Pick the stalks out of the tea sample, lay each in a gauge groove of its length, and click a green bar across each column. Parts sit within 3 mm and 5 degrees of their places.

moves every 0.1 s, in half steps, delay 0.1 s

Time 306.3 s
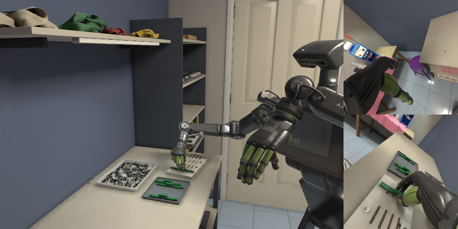C514 R514657578504600491462493408006t516536624i524557625m507556624r490543556l478542551e591612596 L554577403501600500588499548096t515512623i521394624m504394625r487393622l472396602e630555365

hold
hold
hold
hold
R504494496
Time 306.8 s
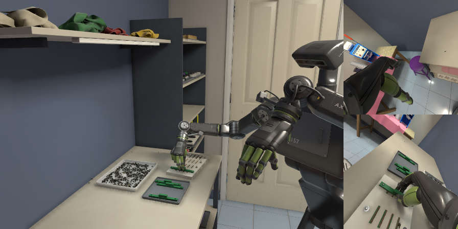C514 R514657578505599491462494408006t516536624i525557625m507556624r490543556l478542551e591612596 L553577403501600500588499548096t515512623i521394624m504394625r487393622l472396602e630555365

R504488496
hold
hold
hold
hold
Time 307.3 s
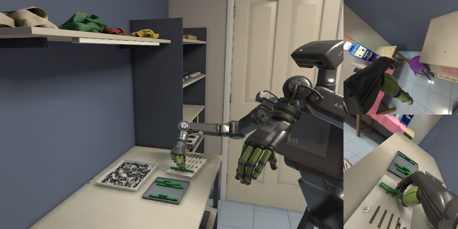C514 R514657578505599491462494408006t516536624i525557625m507556625r490543556l478542551e591612597 L553577403501600500588499548096t515512623i521394624m504394625r487393622l472396602e631555365

hold
hold
hold
hold
hold
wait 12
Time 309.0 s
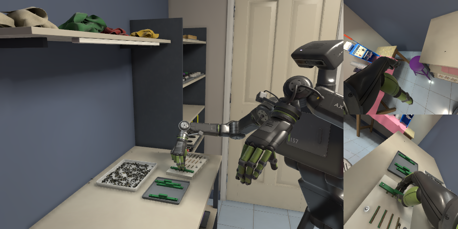C514 R514657578505599491462494408006t516536624i524557625m508556625r490543556l478542551e591612597 L553577403501600500588499548096t515512623i521394624m504394625r487393622l472396602e631555365

hold
hold
Rt503531486m498486492
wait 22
R504496498500500500500
hold
hold
Rt504531486i497487495m497485492
R502496500500500500500
hold
Ri497486494m503487493
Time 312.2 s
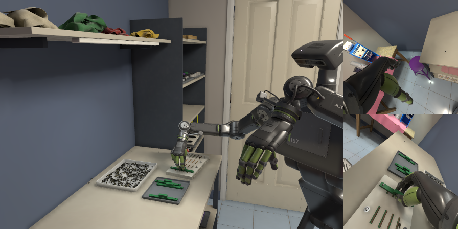C514 R514657578505599491462494408006t516536624i524557625m502556624r490543556l478542551e591612597 L553577403501600500588499548096t515512623i521394624m504394625r487393622l472396602e631555365

hold
hold
Rm499485492
hold
Rt501521492i497491496m499490495
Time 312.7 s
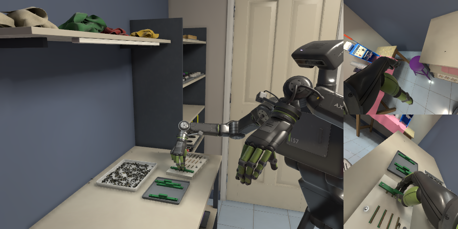C514 R514657579505599491462494408006t517536624i525557625m506556625r490543556l478542551e591612597 L553577403501600500588499548096t515512623i521394624m504394625r487393622l472396602e630555365

Rt501505499i499498500m501497499
Rt501498500i500501500m502501500
Rt501497500i501503500m501504500
Rt500494500i501506500m501506500r500500501l500499501
R504498498t499495500i500506500m501506500r500500503l500498503
